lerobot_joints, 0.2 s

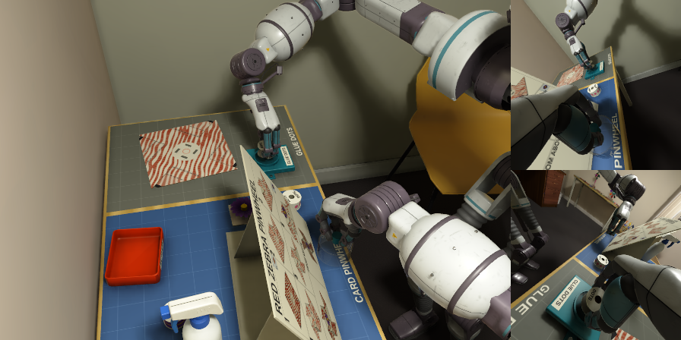R joints 49 94 -36 110 -55 62 105, 513 -474 69, 0 -1 -100, 18 98 -1, 40, tips 22 23 153, 30 89 155, 6 79 155. L joints 107 39 -88 122 82 -54 -2, 542 -68 87, 0 0 -100, -9 100 0, 12, tips 22 -43 153, 30 -75 154, 6 -75 154. Torso joints 438. Base. Camera 1068 479 986, -35 -65 -68, -88 48 -1
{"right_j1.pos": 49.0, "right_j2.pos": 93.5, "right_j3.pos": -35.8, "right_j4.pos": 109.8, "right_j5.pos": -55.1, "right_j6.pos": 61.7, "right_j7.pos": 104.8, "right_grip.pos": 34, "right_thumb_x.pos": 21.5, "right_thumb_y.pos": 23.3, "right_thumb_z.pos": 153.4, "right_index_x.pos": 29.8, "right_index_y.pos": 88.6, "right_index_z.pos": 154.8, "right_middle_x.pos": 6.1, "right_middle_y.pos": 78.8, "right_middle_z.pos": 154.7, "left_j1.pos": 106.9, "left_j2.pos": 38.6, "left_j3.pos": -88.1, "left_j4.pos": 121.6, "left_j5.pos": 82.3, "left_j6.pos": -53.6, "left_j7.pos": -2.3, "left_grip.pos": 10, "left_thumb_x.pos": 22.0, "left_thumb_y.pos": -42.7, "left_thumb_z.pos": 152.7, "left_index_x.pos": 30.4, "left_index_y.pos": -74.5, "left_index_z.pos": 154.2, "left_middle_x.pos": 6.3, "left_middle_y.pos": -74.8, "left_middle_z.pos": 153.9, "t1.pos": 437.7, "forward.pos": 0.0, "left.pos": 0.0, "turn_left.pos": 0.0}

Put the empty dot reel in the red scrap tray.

{"right_j1.pos": 50.5, "right_j2.pos": 93.9, "right_j3.pos": -33.2, "right_j4.pos": 110.0, "right_j5.pos": -54.4, "right_j6.pos": 64.9, "right_j7.pos": 107.0, "right_grip.pos": 32, "right_thumb_x.pos": 21.8, "right_thumb_y.pos": 23.1, "right_thumb_z.pos": 153.3, "right_index_x.pos": 29.8, "right_index_y.pos": 88.7, "right_index_z.pos": 154.8, "right_middle_x.pos": 6.1, "right_middle_y.pos": 73.8, "right_middle_z.pos": 154.7, "left_j1.pos": 106.9, "left_j2.pos": 38.6, "left_j3.pos": -88.1, "left_j4.pos": 121.5, "left_j5.pos": 82.3, "left_j6.pos": -53.6, "left_j7.pos": -2.3, "left_grip.pos": 0, "left_thumb_x.pos": 24.4, "left_thumb_y.pos": -60.7, "left_thumb_z.pos": 146.7, "left_index_x.pos": 29.5, "left_index_y.pos": -62.5, "left_index_z.pos": 150.1, "left_middle_x.pos": 6.1, "left_middle_y.pos": -69.8, "left_middle_z.pos": 151.9, "t1.pos": 437.7, "forward.pos": 0.0, "left.pos": 0.0, "turn_left.pos": 0.0}
